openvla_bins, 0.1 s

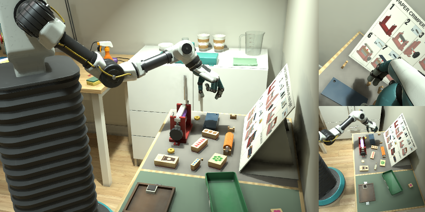R 211 -47 1484, 5 91 42, 97 6 -24, 44, tips 15 17 124, 24 77 126, 7 76 126, -10 40 66, -22 39 60. Base. Camera 728, -4 -91 -42

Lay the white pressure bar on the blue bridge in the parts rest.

113 128 118 128 128 128 98 128 128 128 128 127 128 128 128 128 128 128 128 128 128 128 128 128 128
